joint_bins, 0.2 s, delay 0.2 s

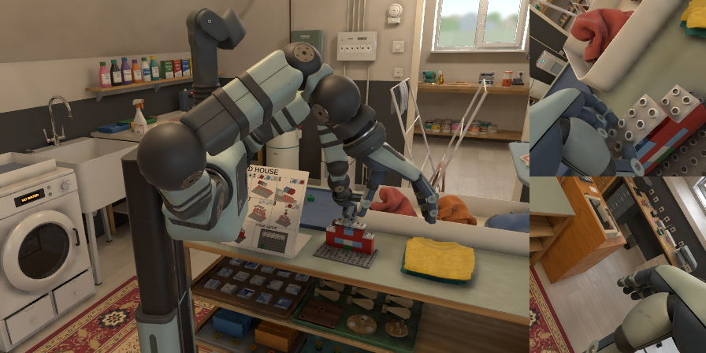R joints 170 59 50 103 84 -19 -53, 435 -358 441, 0 0 -100, 100 0 0, 81, tips 13 -10 103, 18 89 104, 3 90 105, -11 90 102. L joints 129 -3 -7 121 22 7 68, 434 339 96, 1 -7 -100, -36 -93 7, 16, tips 14 -19 91, 14 -58 92, 5 -37 55, -8 -35 49. Torso joints 795. Base. Camera 311 -975 701, -12 94 -31, 99 12 -2

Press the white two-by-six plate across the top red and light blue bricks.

128 128 128 128 128 128 128 255 128 128 128 128 128 128 128 128 128 128 128 128 128 128 128 128 128 128 128 5 128 128 128 128 128 128 128 128 128 128 128 128 128 128 128 128
